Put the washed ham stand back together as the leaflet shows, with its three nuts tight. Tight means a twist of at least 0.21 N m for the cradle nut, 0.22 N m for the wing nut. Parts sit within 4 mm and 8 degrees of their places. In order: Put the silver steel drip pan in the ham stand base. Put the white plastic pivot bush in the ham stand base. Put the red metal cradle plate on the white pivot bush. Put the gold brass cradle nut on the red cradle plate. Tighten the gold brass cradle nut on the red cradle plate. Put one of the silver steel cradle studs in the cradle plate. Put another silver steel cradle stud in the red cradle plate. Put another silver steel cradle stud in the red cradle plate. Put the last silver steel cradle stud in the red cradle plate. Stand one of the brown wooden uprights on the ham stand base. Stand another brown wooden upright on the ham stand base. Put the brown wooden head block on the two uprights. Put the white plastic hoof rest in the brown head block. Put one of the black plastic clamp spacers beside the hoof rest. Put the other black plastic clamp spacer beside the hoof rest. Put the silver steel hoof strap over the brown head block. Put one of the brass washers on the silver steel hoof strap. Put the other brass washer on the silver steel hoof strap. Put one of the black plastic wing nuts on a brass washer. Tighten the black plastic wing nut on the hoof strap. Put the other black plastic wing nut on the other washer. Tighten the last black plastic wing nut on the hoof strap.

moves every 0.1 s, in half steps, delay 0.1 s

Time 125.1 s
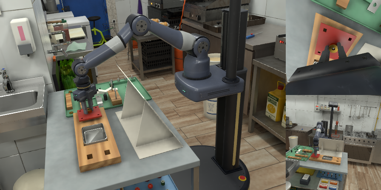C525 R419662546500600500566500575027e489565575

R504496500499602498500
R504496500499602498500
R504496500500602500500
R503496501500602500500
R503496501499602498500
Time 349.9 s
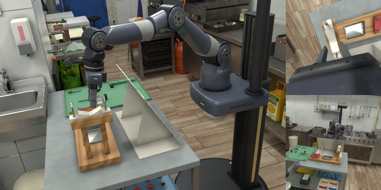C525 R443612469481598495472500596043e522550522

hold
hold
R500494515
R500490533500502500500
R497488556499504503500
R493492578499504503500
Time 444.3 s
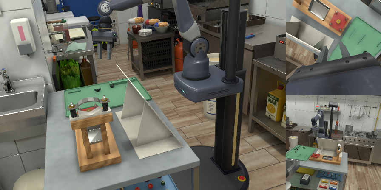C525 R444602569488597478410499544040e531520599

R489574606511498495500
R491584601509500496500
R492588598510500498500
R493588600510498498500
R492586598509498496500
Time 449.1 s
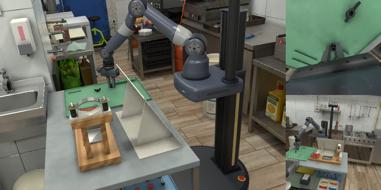C525 R438675646500600500408500540020e492553628

R503498501500500500495
hold
R500498500500500500495
hold
R502500499
hold
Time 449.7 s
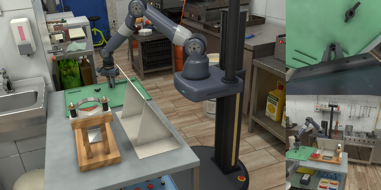C525 R438675646500600500408500540017e492553628

hold
R503492501
R503486501
R502476499
R502468499
R502464499
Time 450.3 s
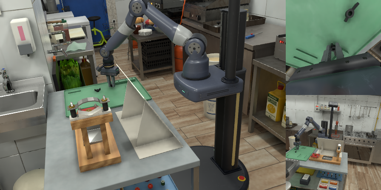C525 R438672646500600500408500540017e493551627

R502464499
R502470499
R503478501
R501488502
hold
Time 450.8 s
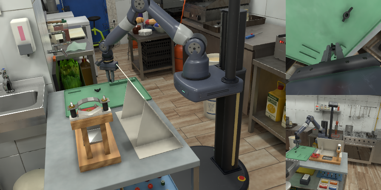C525 R438664646500600500408500540017e496546626

hold
R502498499 B500501500
B499509499
B499523498
B498538497
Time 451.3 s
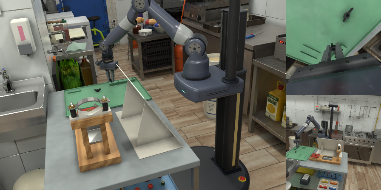C525 R439664644500600500408500540017e497546625

B497548496
B497552496
B497549496
B498541496
B498529498
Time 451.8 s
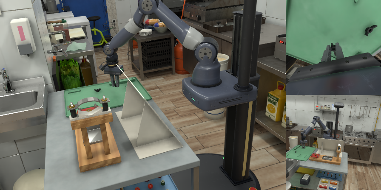C525 R448663621500600500409500541017e505546603

B499513499
hold
hold
hold
hold
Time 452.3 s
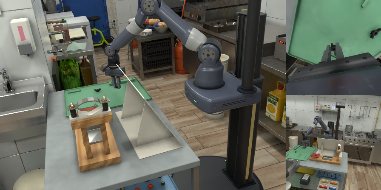C525 R450664617500600500409500542017e508546596

hold
hold
R501486493500496500500
R502472484500492500500
R503450472500488500500
R503432463500484500500
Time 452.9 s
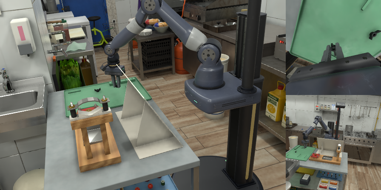C525 R450661615500600500408500539017e509544595

R505414452500478500500
R503400444500474500500
R504396441499474498500
R504394441499474498500
R503396444497474499500
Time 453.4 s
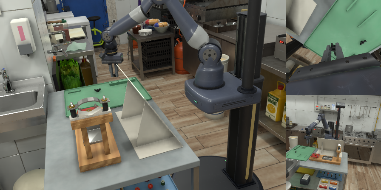C525 R450637601500600501402500519017e520532585

R502396442498474501500
R503400439500472500500
R504406437499470498500
R505420428499468498500
R504438417500462500500
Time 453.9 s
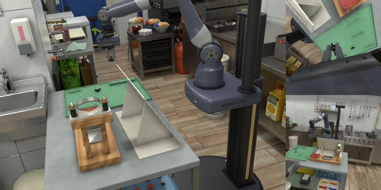C525 R450609585500600500400500492017e531525577

R503460404498456501500
R503478391497452499500
R503490386499450498500
R505494381498446501500
R504494384498446501500
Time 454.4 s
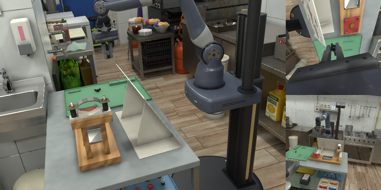C525 R451599557501600500412501452017e533524568

R504494382498446501500
R504496384498448501500
R505496386498448501500
R505494381498446501500
R504494382497448499500
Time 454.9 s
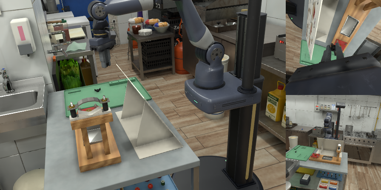C525 R452598528500600500443500418017e530527556

R504494382497448499500
R505494386498446501500
R506496392498448501500
R505500399498454501500
R504506412500462500500
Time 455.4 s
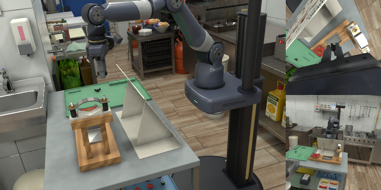C525 R452597492501600499496499400017e523538539

R504512430500468500500
R504516450498476501500
R504518465498482501500
R502512479498490501500
R500508489498494501500
